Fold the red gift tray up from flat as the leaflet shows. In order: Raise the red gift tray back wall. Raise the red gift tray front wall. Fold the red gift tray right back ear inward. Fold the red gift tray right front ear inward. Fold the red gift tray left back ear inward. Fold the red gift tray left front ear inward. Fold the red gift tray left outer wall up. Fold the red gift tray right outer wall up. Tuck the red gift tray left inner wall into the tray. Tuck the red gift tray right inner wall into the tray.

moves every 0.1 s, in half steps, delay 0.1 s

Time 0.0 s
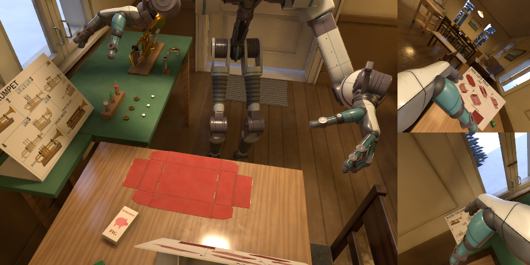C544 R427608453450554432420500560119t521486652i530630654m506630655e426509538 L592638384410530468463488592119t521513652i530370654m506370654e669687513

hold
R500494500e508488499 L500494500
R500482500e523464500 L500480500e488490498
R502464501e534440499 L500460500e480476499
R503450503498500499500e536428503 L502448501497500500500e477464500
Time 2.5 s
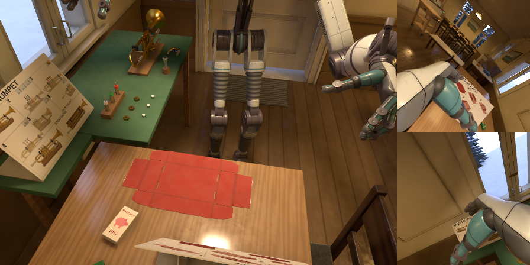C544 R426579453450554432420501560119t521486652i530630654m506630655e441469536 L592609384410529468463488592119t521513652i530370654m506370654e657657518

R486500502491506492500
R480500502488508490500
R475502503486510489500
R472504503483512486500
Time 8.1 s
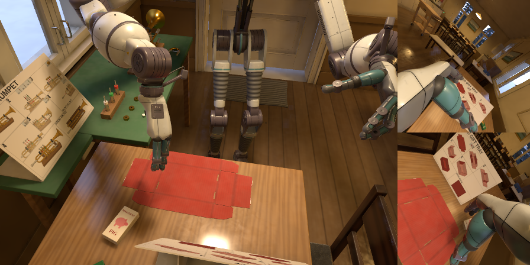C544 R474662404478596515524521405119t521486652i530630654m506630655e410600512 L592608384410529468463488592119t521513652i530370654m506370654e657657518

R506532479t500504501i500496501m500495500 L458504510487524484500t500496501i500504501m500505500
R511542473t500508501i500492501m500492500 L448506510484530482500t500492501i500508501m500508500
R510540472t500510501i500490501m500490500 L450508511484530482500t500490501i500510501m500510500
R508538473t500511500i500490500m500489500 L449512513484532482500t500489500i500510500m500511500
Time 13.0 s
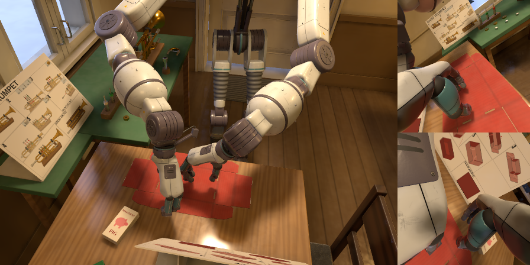C544 R482702382478596515524520405050t521523653i530593655m506593654e433619497 L507702404501600500599499484049t521477653i530407655m506407655e605632479

R502544501 L498522499e497492495
R502534507 L499508504e501498498
R503520525 L503500518e524502502
R506520543 L507502533e542512505
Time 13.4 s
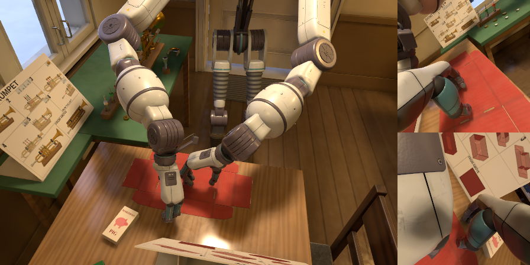C544 R482707382479597513524519405050t521523653i529593654m506593654e434621498 L507704405500600499599499484049t521477653i530407655m506407655e606631478

R509520553 L510504542
R509520553i502499500 L508500537
R504520537 L505498522
hold
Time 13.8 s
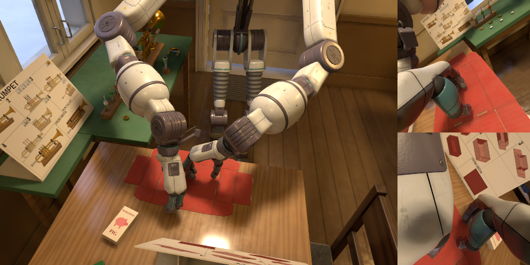C544 R484707391479597512524517404051t521523653i528595654m506593654e429622503 L509705413501600499599499484049t521477653i530407655m506407655e614634481

Ri503497501
hold
Ri503496501 L500500497500502500500
L500498497
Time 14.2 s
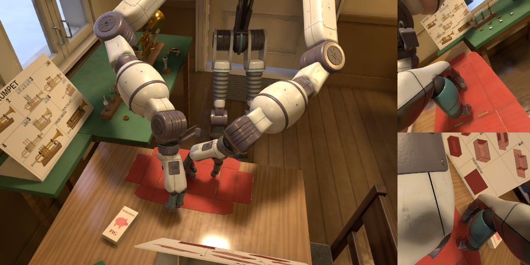C544 R484707390479597512524517404050t521523653i529594655m506593654e429621503 L509705413500600500599500484049t521477653i530407655m506407655e614635481

R500512510 L499498489
R500498510 L497496472500502500500
R495492496 L497496469
R493490471506502502500 L498496480500502500500
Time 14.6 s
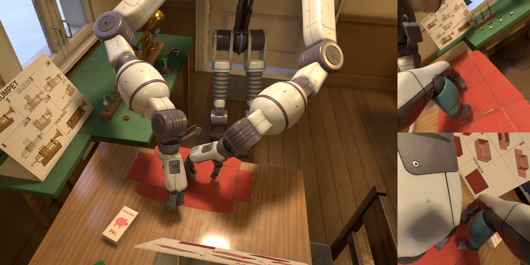C544 R484706391478597514524519405049t521523653i532591655m506593654e428621503 L509704409500600500598500482049t521477653i530407655m506407655e611633479

R496496466i499501500
R500514484502502501500
R502524510i498502500 L504502508
R505516529 L504502521
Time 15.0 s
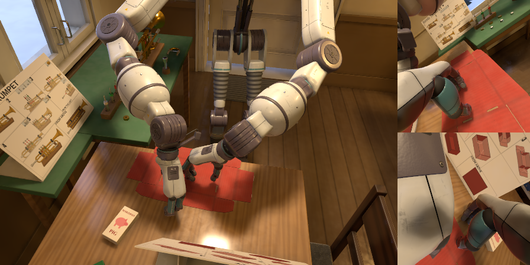C544 R484707387478596515523520405049t521523653i530592655m506593654e432622500 L509704409500600500598500482049t521477653i530407655m506407655e611632479

R504514537i500502500e482500516 L503502525
R503514525 L500502516
hold
Ri502498500 L501502496
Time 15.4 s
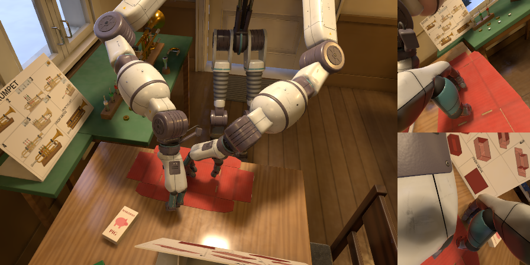C544 R484707391478597514522519404051t521523653i529594654m506593654e429621502 L509704413500600499598500482049t521477653i530407655m506407655e614634480

hold
hold
L500500500
L501500498
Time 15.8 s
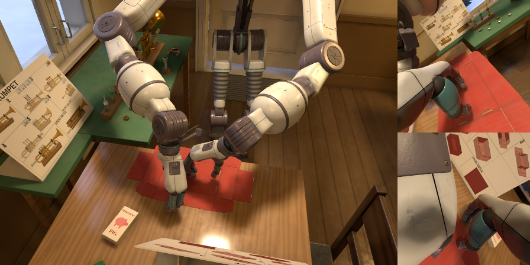C544 R484707391478597514522519404050t521523653i529594654m506593654e429621502 L509704412500600500598500482049t521477653i530407655m506407655e614634480

Ri502499501
L501502498
Ri502499501
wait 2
L501512498
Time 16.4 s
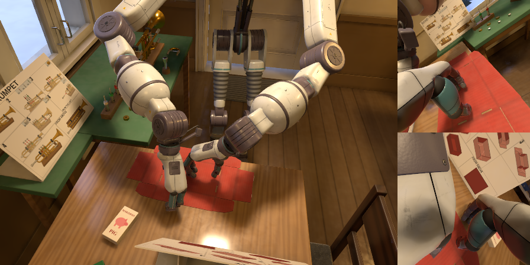C544 R484707391478597514522519404050t521523653i530593655m506593654e429621502 L510704412500600500598500482049t521477653i530407655m506407655e614634480

L503526497500502500500
R501512506504500501500 L503536497
R499510507504502501500 L500532497500502500500
R502510517 L501526498
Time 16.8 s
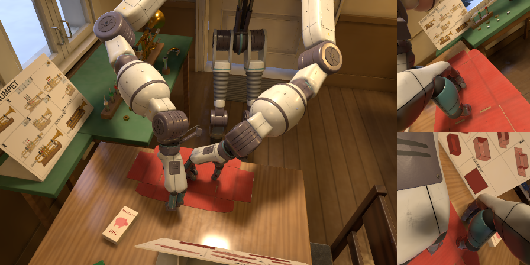C544 R484706391479597514521519404050t521523653i531593655m506593654e429621502 L510708412499600500598501481049t521477653i530408654m506407654e612635481

R506508525
R504502521i500499500 Li500498500
R505494517i501495499 Li500497501
R506486512i501491499
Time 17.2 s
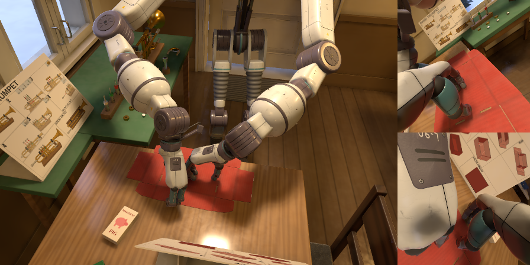C544 R485706395478596515520519404054t521523653i530602656m506593654e427621504 L509708412499600500598501480049t521478653i530409654m506408654e611635481

R507478511i501488498 L504524498i499496501m499498500
R508476512i501485498
R507476513i502483498 Li499495501
R507476516i502480498
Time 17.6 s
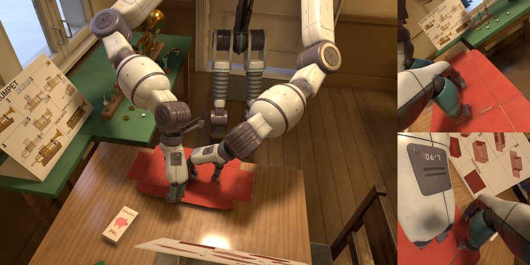C544 R485700396478596514520519404055t521523653i529603655m506593654e425619505 L510708412499600500598501480049t522477653i530408654m505406654e611635481

R504480514503500497500i502479497 Lm500499501
R489492491505510491500i502478497
R472510467507522488500i502480497 Li498495501m501500500
R461530459507528485500i501487498 Li498495501
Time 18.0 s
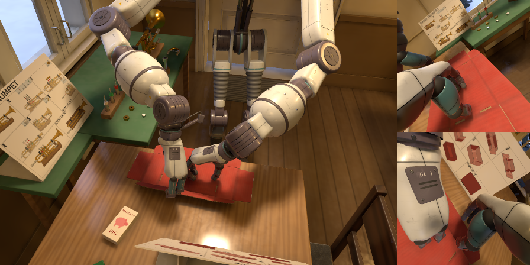C544 R483698395484597518513520403045t521523653i531582652m506593654e425619505 L510708412499600500598501480049t521477653i530408654m505406654e611635481

R465540464504532483500i499507502e514510496 Li499494501
R469544488501532483500i499512503 Li499494501
R475534503498530486500i499511502
R484522507498520490500 Li499494501
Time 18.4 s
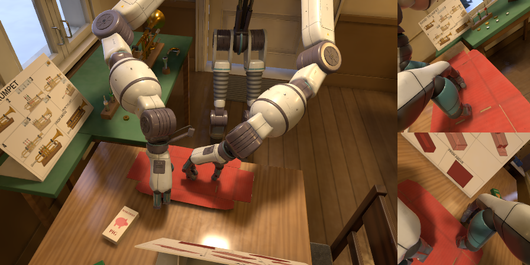C544 R478705392500598521494521402049t521523653i530591655m506593654e426622506 L510708412499600500598501480049t521477653i530408654m506406654e611635481

Ri500503500 Li499493501
Lt501501501
hold
hold
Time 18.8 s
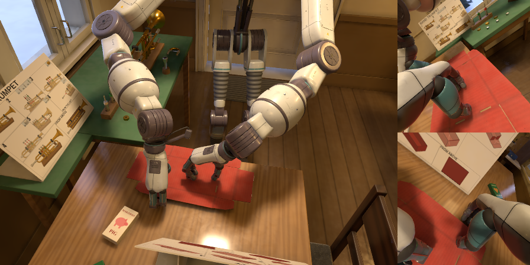C544 R477706392502598520491520403050t521523653i530593655m506593654e426622507 L510708412499600500598501480049t521476653i530407654m506406654e611635481

Li499493501
R500506497 Lt500502500
R498508496
Lt500503500
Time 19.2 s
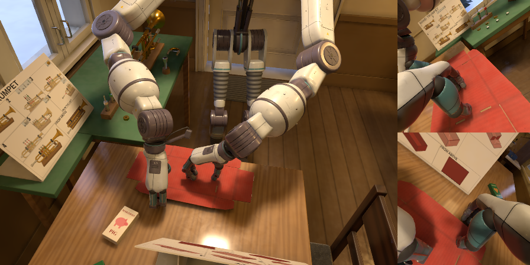C544 R477706392502598520491520402050t521523653i530593655m506593654e426622507 L510708412499600500598501480049t522476653i530407654m506406654e611635481

hold
hold
R507504508
R512502517
R511494524 Lt500503500i499492501
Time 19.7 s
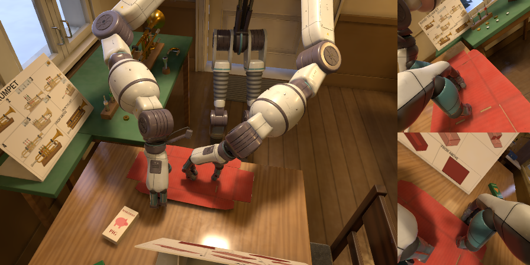C544 R479706394502598520491520402050t521523653i530594655m506593654e425623508 L510708412499600500598501480049t522477653i530407654m506406654e611635481

R507484523
R509482528i499497500
R507482529
R506482528i499496500
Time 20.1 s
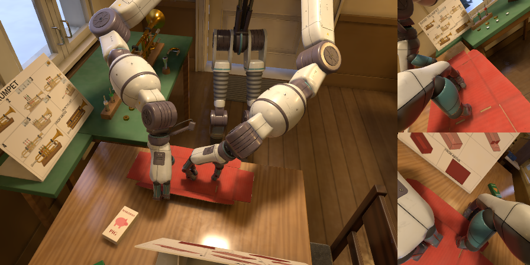C544 R480702400502598520490520402052t521523653i530596655m506594654e421621512 L510708412499600500598501480050t522477653i530407654m506406654e611635481

R506482528
R507486529i500495499
R506490531 Lt500504500
R508496532
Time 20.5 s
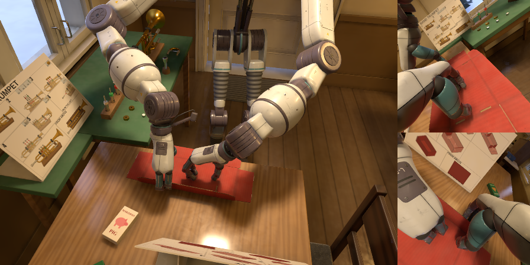C544 R482698406502598520490520402051t521523653i529594655m506593654e418619515 L510708412499600500598501480050t522477653i530407654m506406654e611635481

R508502535i501495499e483490515 Li499491501
R508508535 Lt499503501
R508508535500500500500
R505486545488500498500i500496500
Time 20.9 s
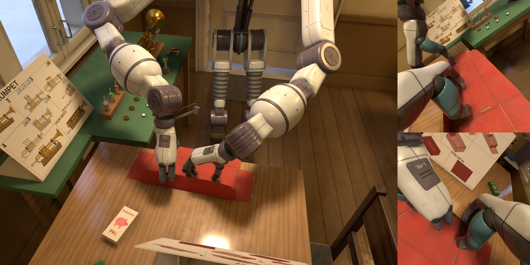C544 R484699414502598519490519402050t521523653i530593654m506593654e415618519 L510708412499600500598501480050t521477653i530407655m506406654e611635481

R502464558473502499500
R507468562466504498500
R513490557466504498500i500501500
R518504548466502498500i500503500
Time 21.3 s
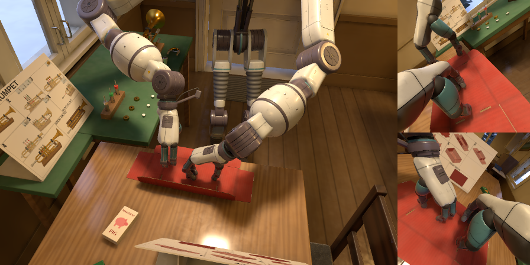C544 R485693425502600498488498401049t521523653i530590654m506593654e406615533 L510708412499600500598501480050t521477653i529407654m506406654e611635481

R522508543466502498500
R523510544466504498500
R525512546463504498500i500501500e499524553
R522512549463504498500e502528555
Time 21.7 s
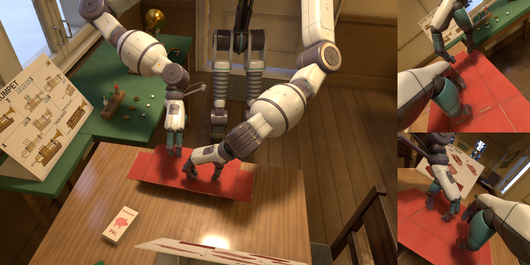C544 R489694433503596473485474405050t521523653i530593654m506593654e404619545 L510708412499600500598501480050t521477653i530407655m506406654e611635481

R520516552463502498500e505532558 Li500491501
R520530562464504500500e511542566
R519546569464504500500e519550566
R513570551466504498500e532562559
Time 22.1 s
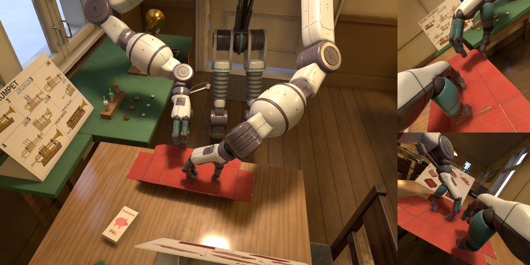C544 R493698445502586449482450415050t521523653i530593654m506593654e406626557 L510708412499600500598501480050t522477653i530407655m506406654e611635481

R507586523470502499500e540568543 Lt499504500i499491501
R497564485480502499500
R492532463
R490496461500500500500
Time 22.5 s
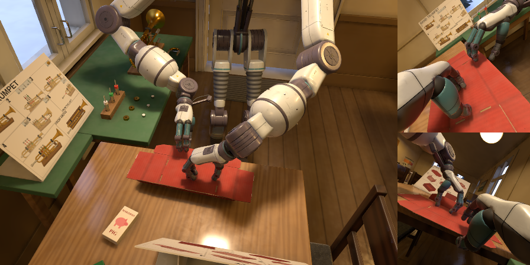C544 R493709444502577437480438424050t521522653i530593654m506593654e413636562 L510708412499600500598501480051t521478653i530407655m506406654e611635481

R495480478 Li500490501
R494468485t501501500
R494466482t501503500
R493464477
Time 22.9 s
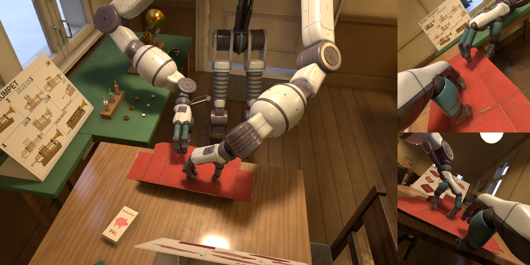C544 R493703441502578437480439423053t521520653i530593654m506593654e411634560 L510708412499600500598501480051t521478653i530407655m506406654e611635481

R493466471t500505500 Lt500503500
R492470465e492486481
R492476463t500506499e495488478
R490484458t500507499e499494479
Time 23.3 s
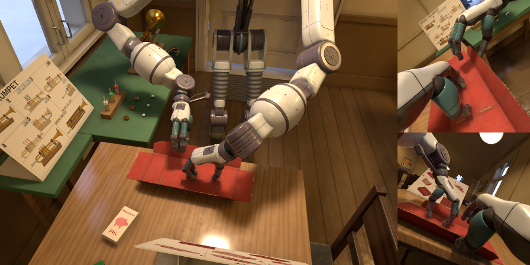C544 R491697435502578438480439423053t521520654i530593654m506593654e410631557 L510708412499600500598501480051t521478653i530407655m506406654e611635481

R489490456t501507499e502498481
R488498454t501507499e505504481 Lt499502500
R486500453502500501500e505500478 Li499490501
R478486444513494503500t500506500e489472463
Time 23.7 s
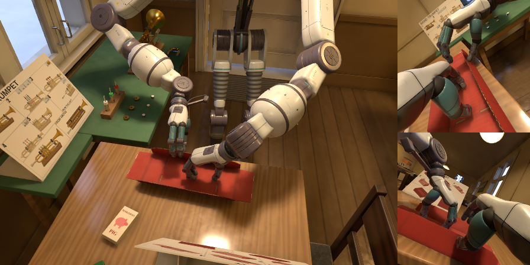C544 R489696427502579438481440423049t522523653i530593654m506593654e410631553 L510708412499600500598501480051t521478653i530407655m506406654e611635481

R465460428525490504500e473438447 Lt500501501i500495501
R445466428532486505500 Lt500496500i500502500m500501500
R430486434533486506500t500498500 Lt501491499i500506499m500503499
R413502446532486505500t500495500 Lt500489498i500507499
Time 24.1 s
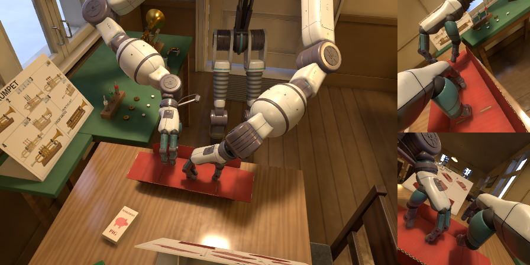C544 R480690414503589454490455411045t522528653i530593654m506593654e405618542 L510708412499600500598501480051t521478653i530407654m506407654e611635481

R404506451530488504500 Lt500490499m500502500
R397510459530488504500 Lt500494500i500504500
R401512464532486505500e480428464 Lt500500501i499501500
R417520472532486505500e491438457 Lt500502500i499500500m500499500
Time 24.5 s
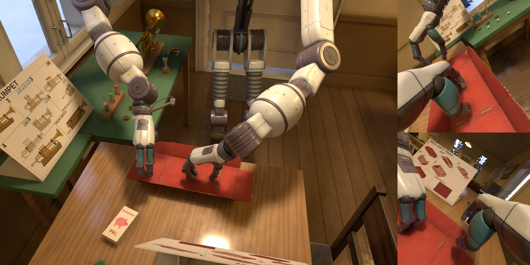C544 R460692406503597475500475403050t522523653i530593654m506593654e400604536 L509708412499600500598501480041t521471653i530409654m506409654e611635481

R442532479532488505500 Lt500503500
R469558488532488505500 Lt500504501i500500501
R488582496529488505500 Li500499501
R497562497520492503500 Lt500504501
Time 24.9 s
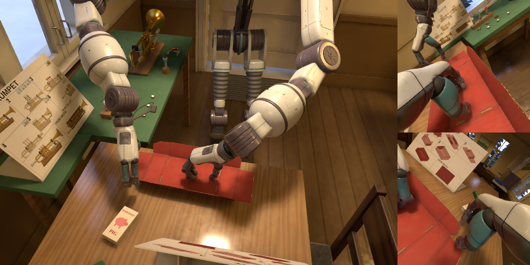C544 R452703405501600496510496401050t522523653i530593654m506593654e403600526 L509708412499600500598501480042t521471652i530409654m506408654e611635481

R498526499 Lt500505501m500499501
hold
hold
hold
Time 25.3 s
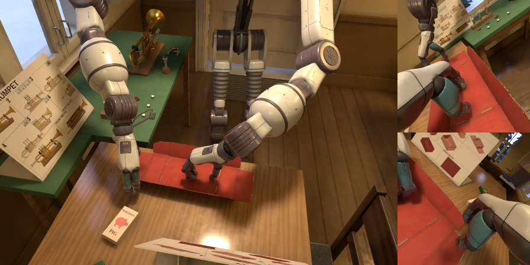C544 R452706405500600500512500401050t522523653i530593654m506593654e404601524 L509708412499600500598501480042t522471653i530409654m506408654e611635481

hold
R503504497
hold
hold
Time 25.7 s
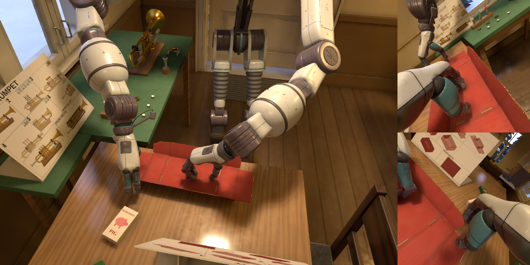C544 R452706405500600500512500401050t522523653i530593654m506593654e404601524 L509708412499600500598501480042t521471653i530409654m506408654e611635481

hold
R504502514
R509500530498498499500
R511494540496496499500
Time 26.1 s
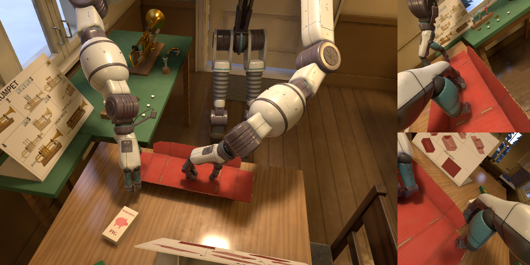C544 R453706407500600500512500401050t522523653i530593654m506593654e404601525 L509708412499600500598501480042t522471653i530409654m506408654e611635481

R510488539493496499500
R515488535493496499500
R522492533491494498500
R532496528490494497500
